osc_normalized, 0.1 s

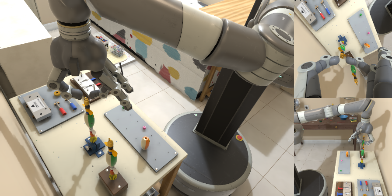R 651 -307 241, 0 0 -100, -63 77 0, 16, tips 0 -22 157, 30 109 170, 0 18 159, -30 104 172. Base. Camera 888 1 623, -62 -34 -71, -56 82 9

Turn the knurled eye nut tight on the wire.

[-0.002, -0.004, -0.001, 0.004, -0.001, 0.349, 0.79, 0.000, 0.000, 0.000, 0.000, 0.000, 0.000, 0.000, 0.000, 0.000, 0.000, 0.024, -0.020, 0.000, 0.000, 0.000]
